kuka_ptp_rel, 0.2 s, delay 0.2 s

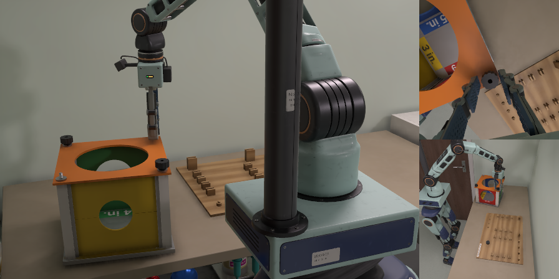R joints -6 39 21 85 -16 56 -42, 565 191 239, 3 1 -100, 95 -30 3, 40. Torso joints 439. Base. Camera -800 486 696, 90 -29 -33, -32 -95 -2

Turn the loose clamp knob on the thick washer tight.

PTP_REL {A1 3.51, A2 1.63, A3 5.65, A4 -0.55, A5 -4.17, A6 1.61, A7 -22.83}
